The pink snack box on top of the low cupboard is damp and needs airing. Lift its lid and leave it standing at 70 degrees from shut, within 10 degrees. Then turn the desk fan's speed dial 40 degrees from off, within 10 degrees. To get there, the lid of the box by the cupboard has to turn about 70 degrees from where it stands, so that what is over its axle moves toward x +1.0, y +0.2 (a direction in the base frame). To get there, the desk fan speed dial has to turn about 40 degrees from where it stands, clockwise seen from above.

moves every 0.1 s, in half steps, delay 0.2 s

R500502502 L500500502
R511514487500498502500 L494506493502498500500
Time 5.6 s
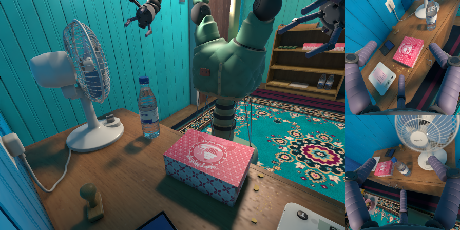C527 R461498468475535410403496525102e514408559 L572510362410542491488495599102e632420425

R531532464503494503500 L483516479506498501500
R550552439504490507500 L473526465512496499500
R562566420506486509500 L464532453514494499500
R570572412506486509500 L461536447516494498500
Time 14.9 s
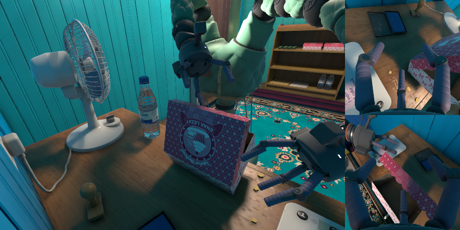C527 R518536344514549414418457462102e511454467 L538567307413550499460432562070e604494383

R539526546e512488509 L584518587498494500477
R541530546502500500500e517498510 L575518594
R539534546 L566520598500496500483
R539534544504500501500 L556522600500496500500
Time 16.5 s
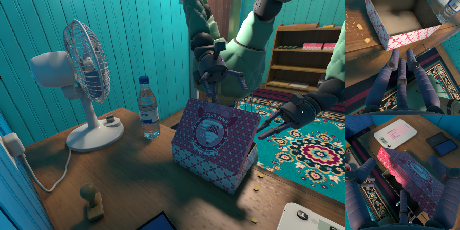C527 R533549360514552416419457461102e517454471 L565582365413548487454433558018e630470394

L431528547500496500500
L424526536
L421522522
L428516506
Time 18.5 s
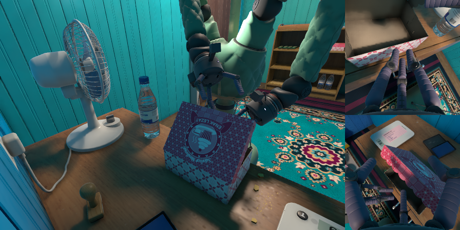C527 R529549355514552416419457461102e516457469 L541578367414548484452433556018e615467394

R495500497
hold
hold
hold
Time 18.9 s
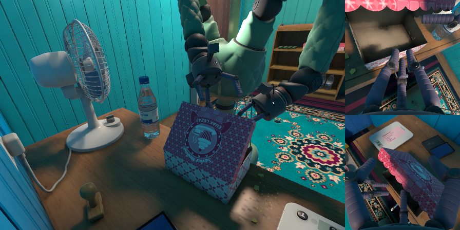C527 R527549354514552416419457461102e515457468 L542572362414548484452433556018e616462395

R499500504 L492502492
R497498505 L485504481
R495498505 L480506474
R495498505 L480510474
R495498505 L481514478
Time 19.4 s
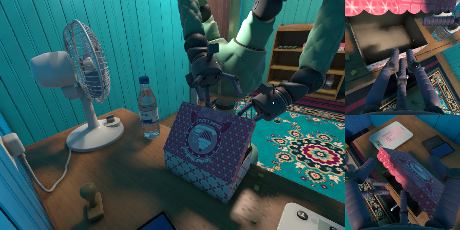C527 R527549354514552416419457461102e515457468 L541572361414548484452433556018e615462394

R495496505 L485516481
R495496505 L489518488
R495496505 L492518492
L495518497
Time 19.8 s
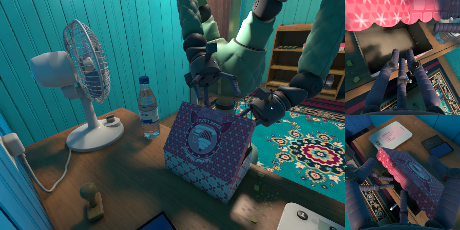C527 R526548354514552416418458461102e514457469 L538574356414548484452433556018e613465393

R497498505 L496518499
R497496503
R496494501
R493488497 L500504502
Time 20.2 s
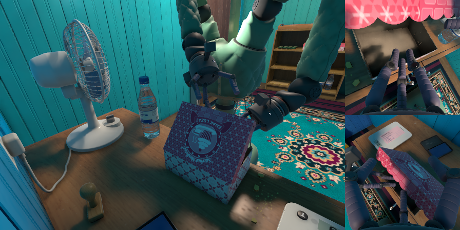C527 R526548354514552416418457461102e514456469 L537577355414548484452433556018e611468392

R490484494498500500500
R487476489
R484472483496500501500
R479468480496500499500
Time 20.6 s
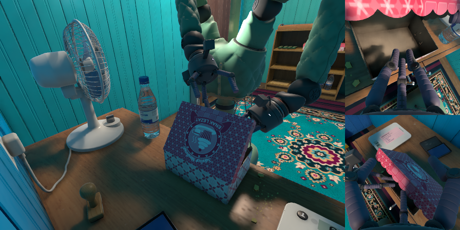C527 R525546354514552416419457461102e513456469 L537578355414548484452433556017e611469392

R479468478
R476468477496500499500
R479474480
R482480484
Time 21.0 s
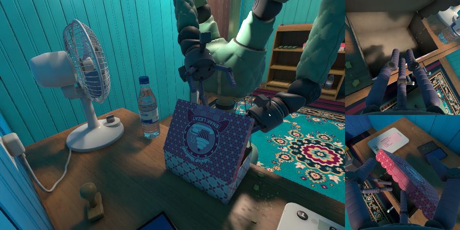C527 R521541350514550415418457462102e512454469 L537578355414548484452432556017e611469392

R485484489498500500500
R490492494
R496496499
hold
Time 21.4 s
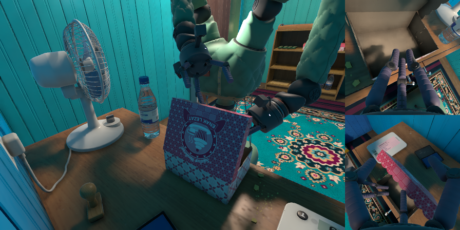C527 R518537347514549414418456462102e511453468 L537578355414548484452432556017e611469392

hold
hold
R509504521 L509488504
R514508542498498500500 L521472503
R513514575498494511500 L540454503
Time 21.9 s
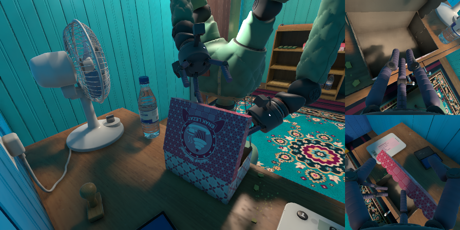C527 R518537346514549414419456462102e510453468 L537578355414548484452432556017e611469392

R505518600496488519500 L556444503498500499505
R488522618494484528500 L568442503
R474526629495482530496 L578444500500500500539
R461530634495482530500 L582450498
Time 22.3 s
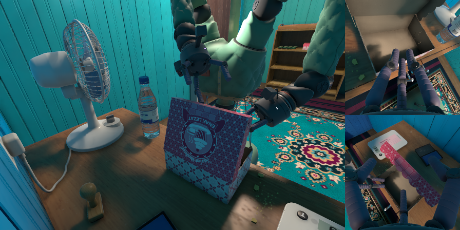C527 R519538356514549414422452460102e510451473 L542572355414548484452433556018e615463393

R453530634495482530489e451480571 L585454497500500500540
R444532632496484528500e444480568 L585456497500500500540
R435534628496484526483e440490569 L583460495500500500540
R428534625497486523500e441496573 L573466495500500500539
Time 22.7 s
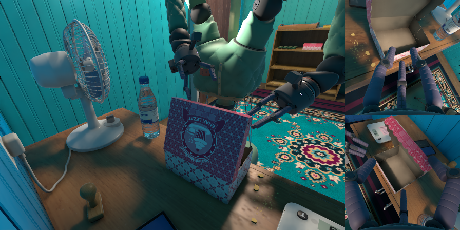C527 R514543376514548414435439455101e504447485 L555563354414548484452433556043e623455397

R423536620495486524493e439504574 L561474496
R418536617495486524500e437508572 L539482499
R413538612497486523493e436510570 L521492501
R406538608497486523500e434514569
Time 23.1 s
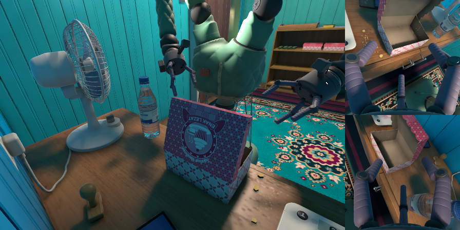C527 R503548397514548414448429452078e494446497 L568557353414548483451433556102e630450400

R401540603497486523493
R395540596497488523500
R391542589497488523492
R385544580495488524500
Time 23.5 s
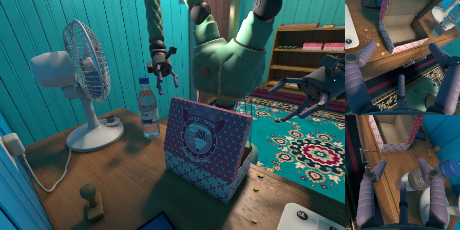C527 R488554414515548414462422450065e483449508 L570556353414548483451433556102e632449401

R381546573495486524496
R375546562497486523500
R372546550498486525500
R368548534498488525500
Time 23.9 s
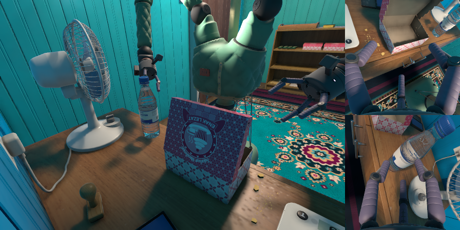C527 R470560427515548413477417450054e473455518 L570556353414548483451433556102e632449401

R368548522498488525500 L500500502
R368548506497488523500
R371546493497488521500
R385540481496490519500
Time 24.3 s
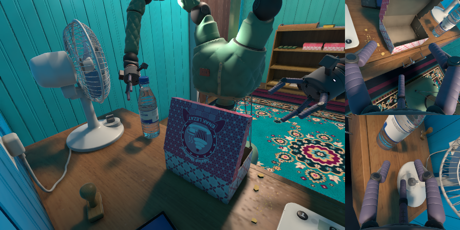C527 R448568434515548414492414450054e465464522 L570556353414548483451433556102e632449401

R405534479498492517500
R439522483
hold
hold
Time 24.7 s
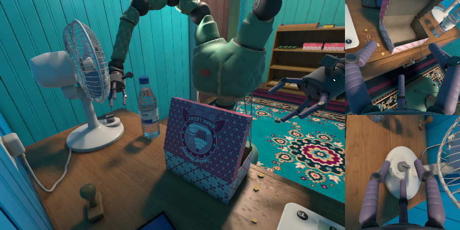C527 R429575432515548414505413452054e459477520 L570556353414549483451433556102e632449401

R498500500
hold
hold
hold
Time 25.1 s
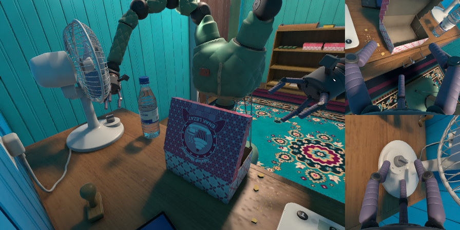C527 R425576431515549414508413452054e458480519 L570556353414548483451433556102e632449401

hold
R500502500
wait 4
R499506486
R498512472
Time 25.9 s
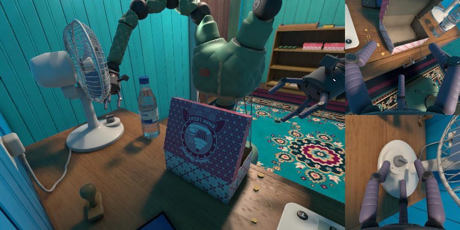C527 R425576430515549414508413452054e458480518 L570556353414548483451433556102e632449401

R496520458
R497524453
R500522455
R503522460
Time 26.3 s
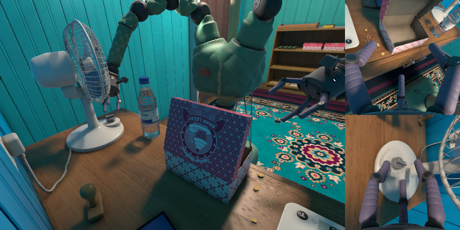C527 R424578425515549414508413452054e458482516 L570556353414549483451433556102e632449401

R503518469
R503518477
R504514481
R505512485
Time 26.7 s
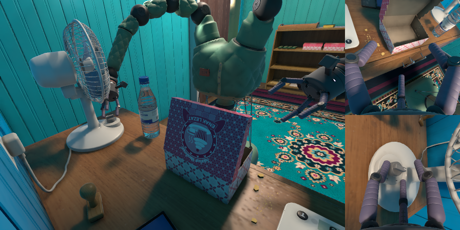C527 R425581419515549414508413452054e459487511 L570556353414549483451433556102e632449401

R504508489
hold
hold
R500500502498500500481
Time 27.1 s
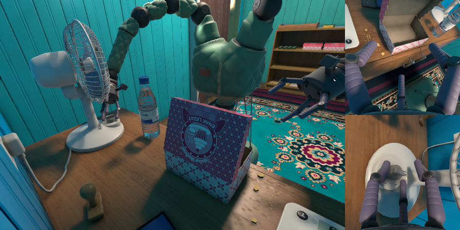C527 R425583416515549414508413452054e460490509 L570556353414548483451433556102e632449401

hold
hold
R499500502500500500500
R497500503
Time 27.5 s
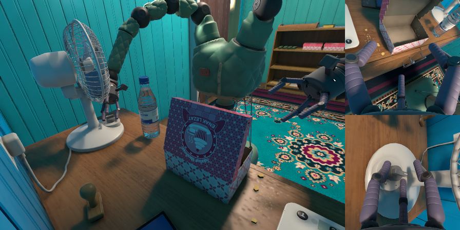C527 R425583416515548414508412452046e460490509 L570556353414548483451433556102e632449401

hold
hold
R497500503500500500505
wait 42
R497500503500504500500
R496500501500512500500
R496500501500524500500
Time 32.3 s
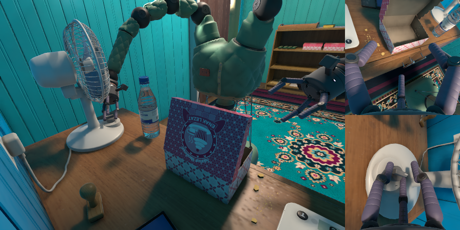C527 R425583416515548414508412452040e460490509 L570556353414548483451433556102e632449401

R496500501500534500500
R496500501500540500500
R496500501500542500500
R496500501500542500500
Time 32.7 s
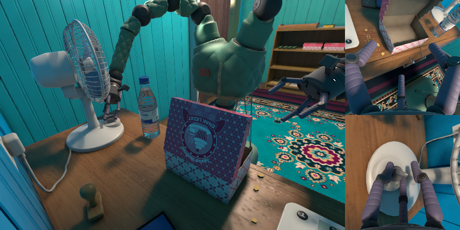C527 R425583416504548412502412452040e461488509 L570556353414548483451433556102e632449401

R496500501502542500500
R496500501502542500500e537482490
R496500501500544500500
R496500501500542500500
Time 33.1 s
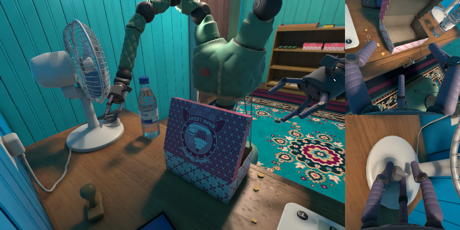C527 R425583416482548414490412453040e467485509 L571556353414548483451433556102e632449401

R496500501500540500500
R496500501500534500500
R496500501500524500500
hold
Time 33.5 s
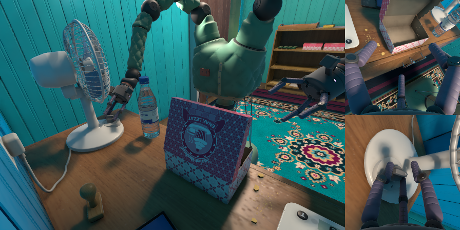C527 R425583416462548421480413456040e474483507 L571556353414548483451433556102e632449401

hold
hold
hold
hold
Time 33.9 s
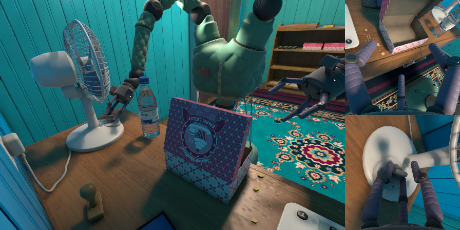C527 R425583416457549424476413458040e477483506 L570556353414548483451433556102e632449401

hold
hold
hold
hold
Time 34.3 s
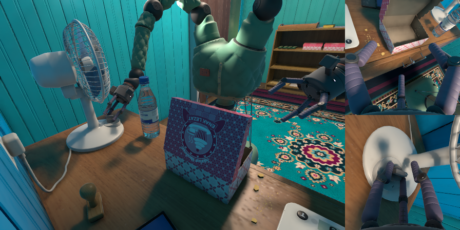C527 R425583416457549424476413458040e477483506 L570556353414548483451433556102e632449401

hold
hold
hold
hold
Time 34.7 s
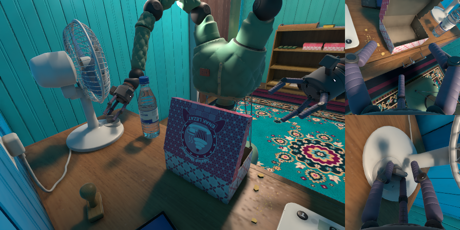C527 R425583416457549424476413458040e477483506 L570556353414548483451433556102e632449401

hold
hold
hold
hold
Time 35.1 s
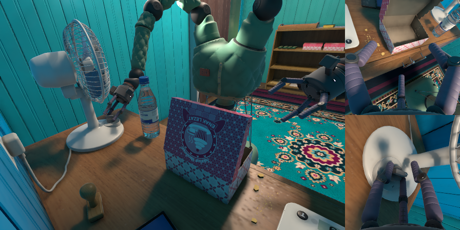C527 R425583416457549424476413458040e477483506 L570556353414548483451433556102e632449401

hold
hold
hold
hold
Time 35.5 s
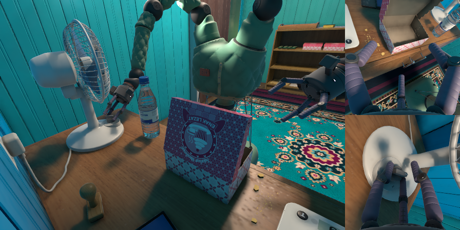C527 R425583416457549424476413458040e477483506 L570556353414548483451433556102e632449401

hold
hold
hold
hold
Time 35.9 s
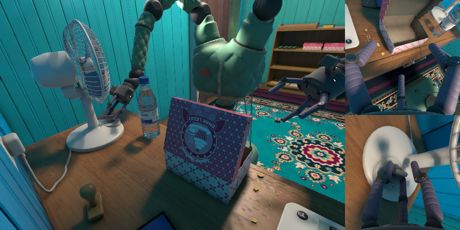C527 R425583416457549424476413458040e477483506 L570556353414548483451433556102e632449401

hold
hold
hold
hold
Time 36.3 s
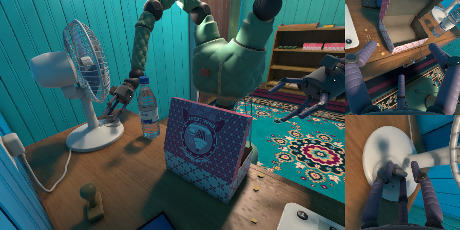C527 R425583416457549424476413458040e477483506 L570556353414548483451433556102e632449401

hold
R500502502
hold
hold
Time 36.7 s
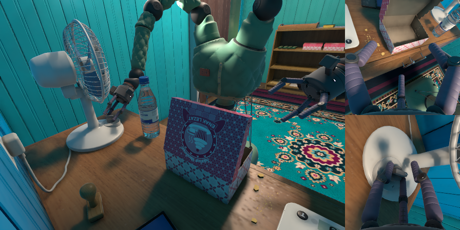C527 R425583416457549424476413458040e477483506 L570556353414548483451433556102e632449401

hold
R500502502500500500514
hold
hold
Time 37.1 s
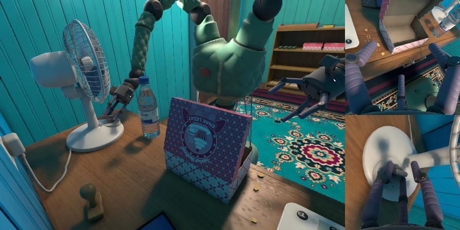C527 R425583416456549424476413458040e477483506 L570556353414548483451433556102e632449401

hold
hold
hold
hold
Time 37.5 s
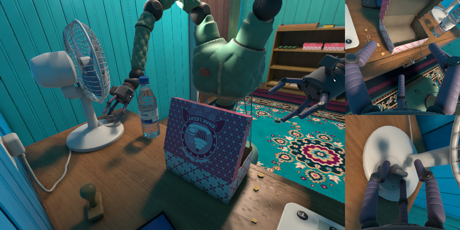C527 R425583416456549424476413458054e477483506 L570556353414548483451433556102e632449401

R504494509
R509486522
R520476541
R534468558498500500508
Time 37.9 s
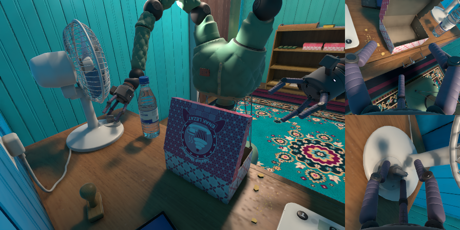C527 R426583417456549424476413457054e477483506 L570556353414548483451433556102e632449401

R545462572
R553460580500500498534
R555460580
R557464577500500500540
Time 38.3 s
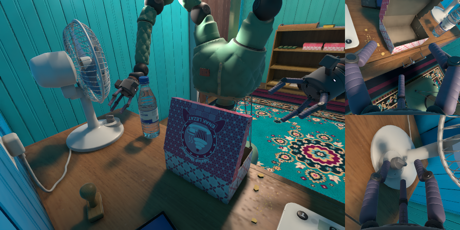C527 R431577426456548424476412458056e479476512 L570556353414548483451433556102e632449401

R551470568500500500526
R544476558
R530484540
hold
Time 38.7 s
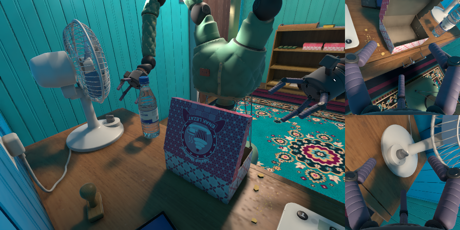C527 R440571438456549424476413458102e483467520 L571556353414548483451433556102e632449401

hold
hold
hold
hold
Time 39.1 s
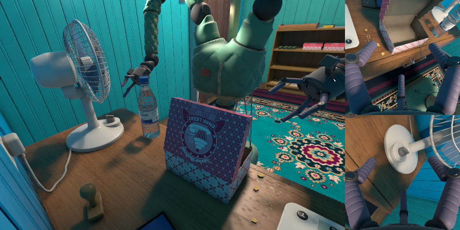C527 R443570441456549424476413458102e484463524 L570556353414548483451433556102e632449401

hold
hold
hold
hold
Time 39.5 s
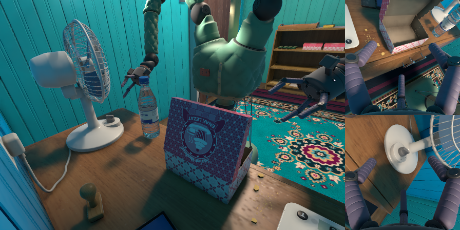C527 R443570441456549424476413458102e484463524 L570556353414548483451433556102e632449401

hold
hold
hold
hold
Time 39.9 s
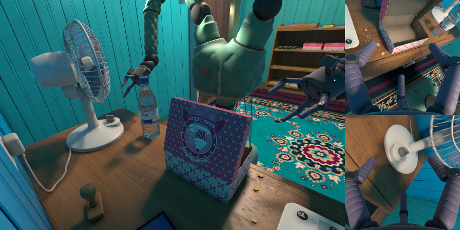C527 R443570441456549424476413458102e484463524 L570556353414548483451433556102e632449401

hold
hold
hold
hold
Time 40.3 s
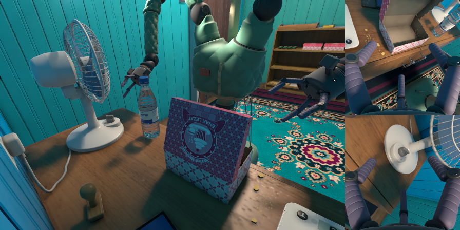C527 R443570441456549424476413458102e484463524 L570556353414548483451433556102e632449401

hold
hold
hold
hold
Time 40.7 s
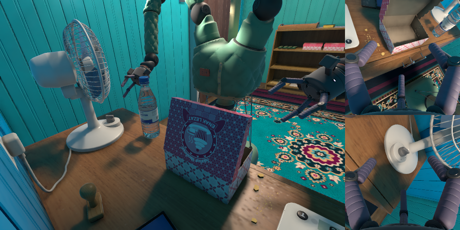C527 R443570441456549424476413458102e484463524 L570556353414548483451433556102e632449401

hold
hold
hold
hold
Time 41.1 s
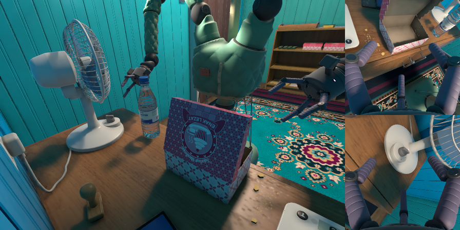C527 R443570441456549424476413458102e484463524 L570556353414548483451433556102e632449401

hold
hold
hold
hold
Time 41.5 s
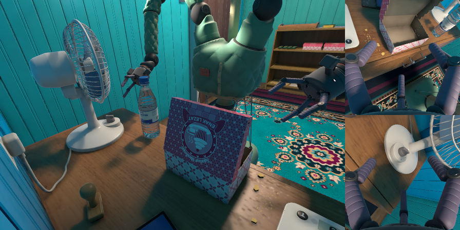C527 R443570441456549424476413458102e484463524 L570556353414548483451433556102e632449401

hold
hold
hold
hold
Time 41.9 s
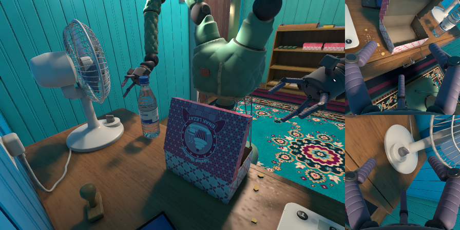C527 R443570441456549424476413458102e484463524 L570556353414548483451433556102e632449401

hold
hold
hold
hold
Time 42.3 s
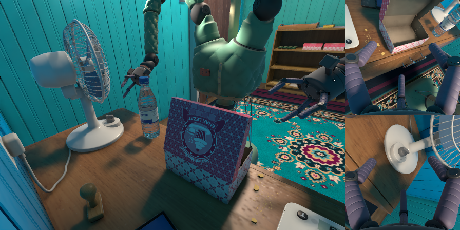C527 R443570441456549424476413458102e484463524 L570556353414548483451433556102e632449401

hold
hold
hold
hold
